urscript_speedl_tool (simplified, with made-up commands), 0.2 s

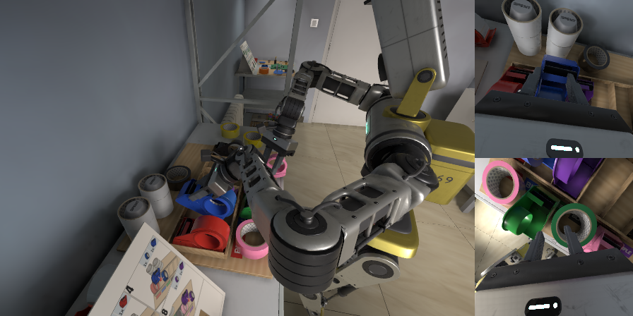R 109 455 564, -28 94 -20, -58 0 82, 40. L -118 460 461, -74 66 14, 18 0 98, 49. Base. Camera 605, 0 59 80, 100 -1 0

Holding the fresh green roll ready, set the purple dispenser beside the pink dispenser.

right: speedl(in_tool([-0.014, 0.000, 0.041, 0.00, 0.00, 0.00]), a=5)
right: rq_move(163)
left: speedl(in_tool([-0.030, 0.002, 0.024, 0.00, 0.00, 0.00]), a=5)
left: rq_move(186)
set_base([0.000, 0.000, 0.00])
